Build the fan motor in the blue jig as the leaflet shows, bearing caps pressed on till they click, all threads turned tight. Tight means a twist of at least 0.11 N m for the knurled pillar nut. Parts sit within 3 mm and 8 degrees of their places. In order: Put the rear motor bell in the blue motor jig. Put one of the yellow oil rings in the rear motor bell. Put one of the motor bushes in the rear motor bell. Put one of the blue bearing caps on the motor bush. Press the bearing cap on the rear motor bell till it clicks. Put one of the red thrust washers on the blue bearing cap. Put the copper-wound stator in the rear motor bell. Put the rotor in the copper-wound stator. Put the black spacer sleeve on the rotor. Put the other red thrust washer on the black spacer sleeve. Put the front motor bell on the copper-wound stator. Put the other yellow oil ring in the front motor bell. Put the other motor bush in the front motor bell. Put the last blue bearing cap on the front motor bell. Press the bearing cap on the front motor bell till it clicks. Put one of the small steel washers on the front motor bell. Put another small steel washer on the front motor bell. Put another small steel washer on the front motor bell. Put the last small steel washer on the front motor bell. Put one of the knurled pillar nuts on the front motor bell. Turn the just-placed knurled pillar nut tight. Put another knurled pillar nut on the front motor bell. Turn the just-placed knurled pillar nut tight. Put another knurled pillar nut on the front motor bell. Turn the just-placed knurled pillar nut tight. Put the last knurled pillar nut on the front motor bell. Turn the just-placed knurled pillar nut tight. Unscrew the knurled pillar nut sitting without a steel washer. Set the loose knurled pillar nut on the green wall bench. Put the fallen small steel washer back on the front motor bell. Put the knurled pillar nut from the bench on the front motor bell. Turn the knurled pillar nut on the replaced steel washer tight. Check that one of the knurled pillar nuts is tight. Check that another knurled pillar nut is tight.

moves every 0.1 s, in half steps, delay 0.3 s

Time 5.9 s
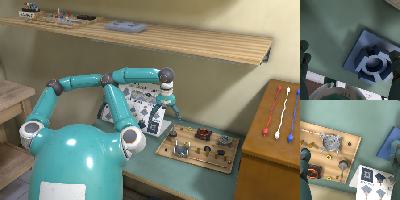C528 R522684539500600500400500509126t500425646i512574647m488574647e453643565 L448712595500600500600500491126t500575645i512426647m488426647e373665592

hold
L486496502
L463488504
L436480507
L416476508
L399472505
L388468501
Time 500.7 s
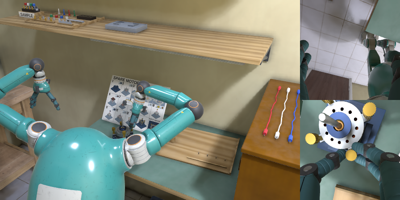C528 R476714574471595493539519590009t500487645i512510646m488514647e554665535 L362685577500600500598500479126t500575645i512426647m488426647e305663544

R499500501466606492500t500509496
R499500501468606491500t500511496i500496499m500492497e495480497
R500500500469604492500t500508497i500498500m500493498
R500500500469604492500t500509496i500497499
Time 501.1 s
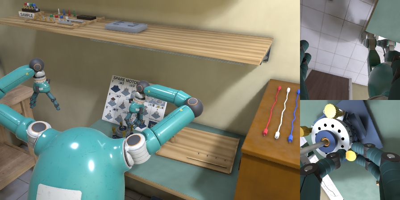C528 R476714574470595493586530540009t500486646i512510645m488514647e553661534 L362685578500600500598500479126t500575645i512426647m488426647e305663544

R500500500468604494500t500510496i500496499m500491497e495482494
R500500500468604494500t500511495i500496499
R501500499468604494500m500490496
R500500497468604491500e493476493
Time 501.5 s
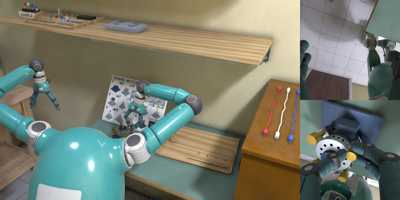C528 R476714575471595493589524461008t500487646i512509645m488514647e552657533 L362685578500600500598500479126t500575645i512426647m488426647e305663544

R499500499468604491500
R499500499469604492500
R500500497468604494500
R499500499468604494500e493480493
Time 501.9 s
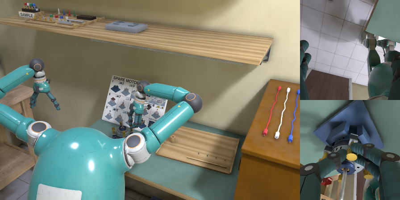C528 R477714575471595493535503406007t500488645i512509645m488514647e550653531 L362685578500600500598500479126t500575645i512426647m488426647e305662544

R499502499468604494500
R497500497469604492500
R497500497469604492500e491478492
R496500498471596494500t500508497i500494498m500489495
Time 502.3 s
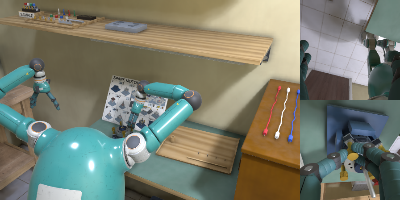C528 R477714575471595493459480411006t500489644i512510646m488515647e549649530 L362685577500600500598500479126t500575645i512426647m488426647e305663544

R496500498482562497500
R496500501
hold
hold
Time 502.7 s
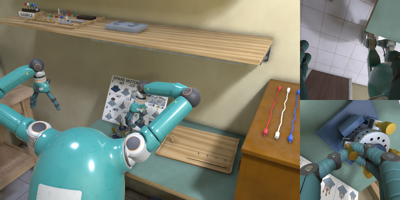C528 R478714574471595492411470465006t500489644i512511646m488514647e548645528 L362685577500600500598500479126t500575645i512426647m488426647e305663544

hold
R499500501500500500500
hold
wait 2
R500500500500500500500
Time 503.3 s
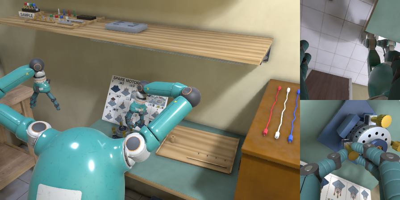C528 R478714574471595493409470470007t500489644i512510647m488514647e548645528 L362685577500600500598500479126t500575645i512426647m488426647e305663544

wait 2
Rt500507498i500493497
Rt500505498i500495498m500492497
R496500501499498501500t500502499i500499499m500498499
R494500502503488503500t500499500i500501500m500501500
R494500502514450507500t500498500i500503500m500502500
R496500504525414507500t500497500i500504500m500504500
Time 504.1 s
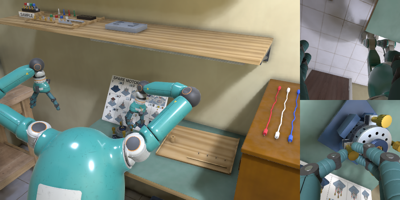C528 R478714574471596493409470470007t500488644i512510647m488515647e548645528 L362685577500600500598500479126t500575645i512426647m488426647e305663544

R497500503531398508500t500497500i500506500m500505500e507518507
R499500501531396508500t500493500i500510500m500505500
R499500501531396508500t500492500i500508500
R499500501532394509500t500495501i500504500
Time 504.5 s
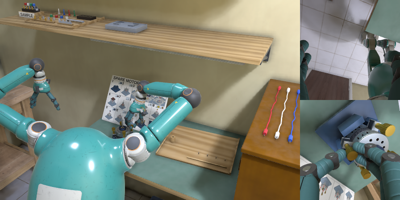C528 R477714575471595492440475424016t500484645i512515647m488518647e549649530 L362685577500600500598500479126t500575645i512426647m488426647e305663544

R497500500531396508500e505516506
R497500500531396508500
R499500499531396508500
R499500499531396508500e507516505
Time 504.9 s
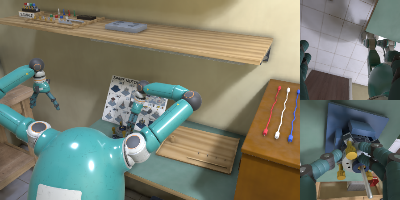C528 R477714575471595493513496401027t500477646i512522647m488521647e551653531 L362685577500600500598500479126t500575645i512426647m488426647e305663544

R499500499532396509500
R499500499532394509500
R499502499531396508500e504516504
R499500499531396508500
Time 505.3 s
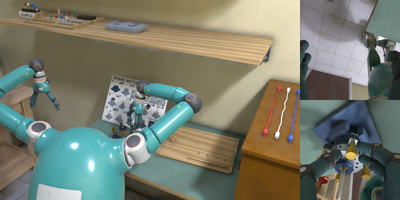C528 R476713575471595493572517432027t500477646i512522647m488521647e552657533 L362685577500600500598500479126t500575645i512426647m488426647e305662544

R500498497531396508500
R500500497531396508500t500506500i500495500m500495500e504516504
R500502497531396508500
R501500499532396509500t500506500i500495500m500495500
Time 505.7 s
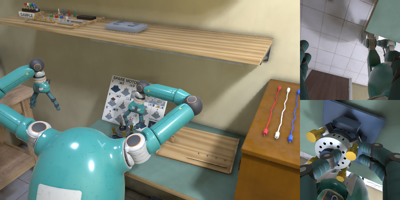C528 R476714574471595492595530507027t500478646i512522647m488521647e553661534 L362685577500600500598500479126t500575645i512426647m488426647e305663544

R501500499532394509500t500506500i500495500m500495500e505518503
R501500499531394508500t500506500i500495500m500495500
R500502500531396508500t500506500i500495500m500495500e501512504
R501502501528406507500t500500499i500495500m500500499
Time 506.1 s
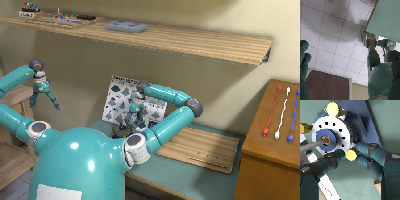C528 R476714574470595493559524577016t500484646i512517647m488517647e554665535 L362685577500600500598500479126t500575645i512426647m488426647e305663544

R500500500518444505500t500502499i500499500m500499500
R500500500503492500500t500507497i500497498m500496498
R500500500486546496500t500512496i500495498m500492498
R499500501475584493500t500511496i500495498
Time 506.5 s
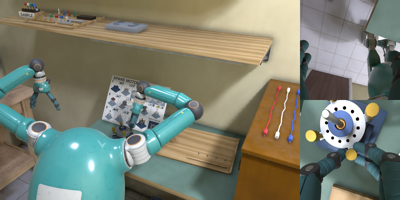C528 R477714574470595492490505599011t500486646i512512647m488514647e554668536 L362685577500600500598500479126t500575645i512426647m488426647e305663544

R499500501469600492500e496480496
R499500501469604492500
R499498501469604492500
R499498501469604492500e496482496
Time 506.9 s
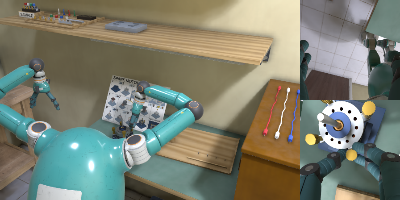C528 R476714574471595492541520589008t500487646i512511646m488514647e554665535 L362685577500600500598500479126t500575645i512426647m488426647e305663544

R499500501468606494500
R499500501468606494500e495478494
R501500501466606492500
R500500500468604491500
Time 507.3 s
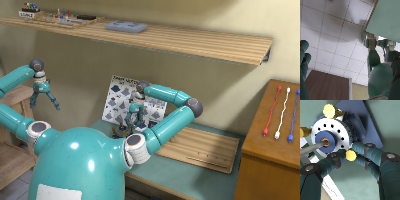C528 R476714574471595493587530539009t500487646i512511646m488514647e553662534 L362685577500600500598500479126t500575645i512426647m488426647e305662544

R500500500469604492500t500511495m500491496
R500500500469604492500t500512494i500495498m500491496e496482493
R501500499468604494500t500513494m500490496
R501500499468606494500e493478493
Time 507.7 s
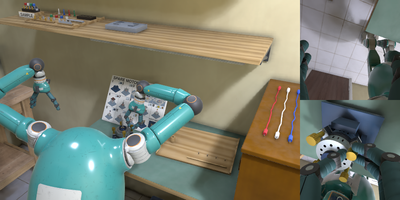C528 R476714575471595493584522450008t500488646i512511646m488513647e552658533 L362685578500600500598500479126t500575645i512426647m488426647e305662544

R500500497468604494500t500512495
R500500497469604492500
R500500497466604492500e492480494
R500500497466604492500
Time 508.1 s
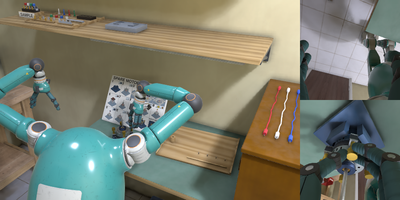C528 R477714575470595493524500403007t500489645i512511645m488513647e551653531 L362685578500600500598500479126t500575645i512426647m488426647e305662544

R497500497468604494500
R497500497469604492500t500510496i500494498m500488495
R497500497468606494500e489476494
R497500497471594494500
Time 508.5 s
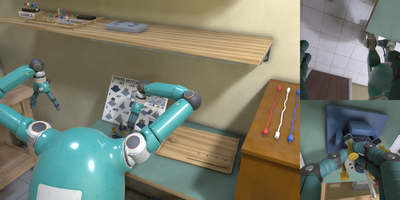C528 R477714575471595493449478417006t500490645i512512646m488514647e550650530 L362685577500600500598500479126t500575645i512426647m488426647e305663544

R496500498483556496500
R494500500494518500500
R496500501499504501500
hold
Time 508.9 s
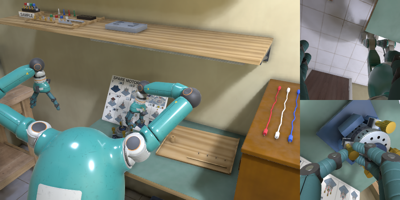C528 R478714574471595493411470466007t500490645i512512647m488514647e548646528 L362685577500600500598500479126t500575645i512426647m488426647e305662544

hold
R499500501500500500500
hold
hold
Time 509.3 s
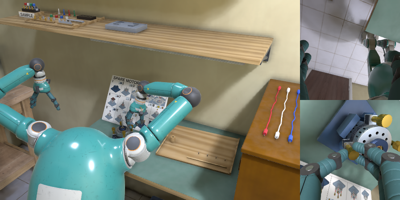C528 R478714574471595493409470471007t500490645i512512647m488514647e548646528 L362685577500600500598500479126t500575645i512426647m488426647e305662544

Rt500509497i500492497m500488495
R500500500500500500500
hold
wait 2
R496500501500498503500t500508497i500493497m500489495
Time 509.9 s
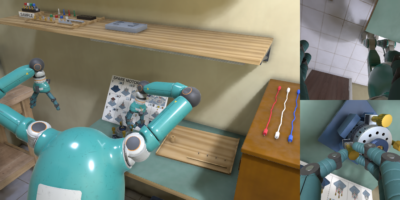C528 R478714574472596493409471471007t500490645i512512647m488514647e548645528 L362685577500600500598500479126t500575645i512426647m488426647e305662544

R493500501503488503500t500503499i500497499m500495498
R494500502512454505500t500499500i500501500m500501500
R494500502524416506500t500499500i500502500m500502500
R494500502529398509500t500498500i500504500m500504500
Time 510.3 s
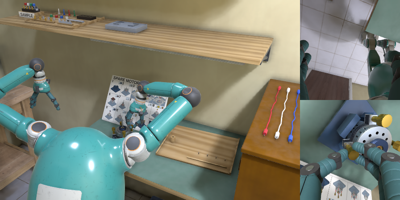C528 R478714574471595493410470468007t500489645i512512647m488514647e548646528 L362685577500600500598500479126t500575645i512426647m488426647e305662544

R496500501532394509500t500498500i500504500m500504500e507518507
R497500500532394509500t500492500i500509500m500508500
R497500500531396508500t500490500i500507500m500505500
R500502500531394508500t500493500i500504500e504518507
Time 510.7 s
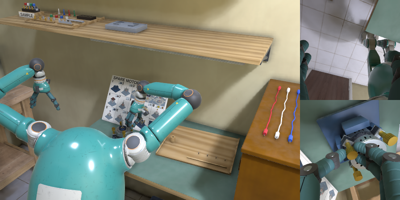C528 R477714575470595493463482409016t500485646i512516647m488518647e550650530 L362685577500600500598500479126t500575645i512426647m488426647e305662544

R499500501531394508500t500498500
R497498500531396508500
R499498499532396509500
R499500499532396509500e505514503
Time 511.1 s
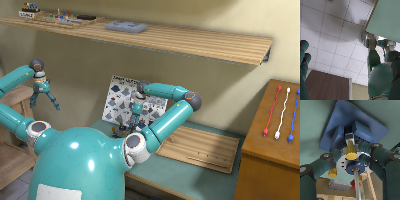C528 R477714575471595492530501404028t500477646i512521647m488522647e551654532 L362685577500600500598500479126t500575645i512426647m488426647e305663544

R499500499531394508500
R499500499531396508500
R500502497532396509500
R500500497532396509500e504514502
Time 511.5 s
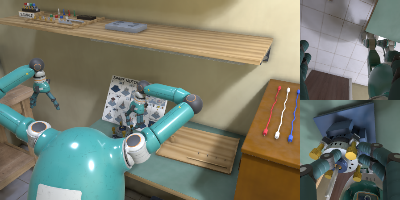C528 R476713574471595492587523456028t500477646i512521647m488522647e552658533 L362685577500600500598500479126t500575645i512426647m488426647e305662544

R500500497531396508500t500505500i500495500m500494500
R499500499531396508500t500505500i500494500
R501500499531396508500t500506500i500494500m500493500
R503500500532396509500t500506500i500494500m500493500e504514502
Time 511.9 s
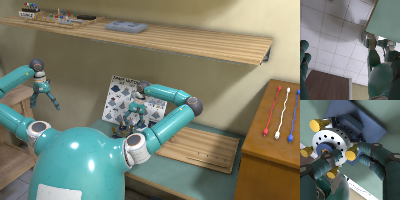C528 R476714574471595492585530544023t500480646i512519647m488520647e553662534 L362685577500600500598500479126t500575645i512426647m488426647e305663544

R501500499532396509500t500505500i500494500m500493499
R501500499532396509500i500494500m500499499
R500502500529404506500t500500499i500494499e502518506
R500502500518440503500t500505498i500496498m500495498
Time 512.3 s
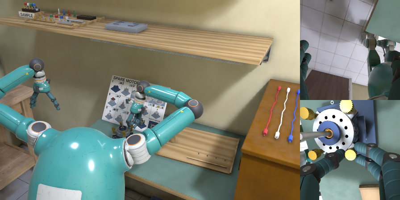C528 R477714574470595493526516595011t500485646i512513647m488513647e554666535 L362685577500600500598500479126t500575645i512426647m488426647e305662544

R500502500504484502500t500509497i500495498m500492498
R500500500487540498500t500510497i500496498m500491498
R499500501475584493500e497484497
R497500500469600492500
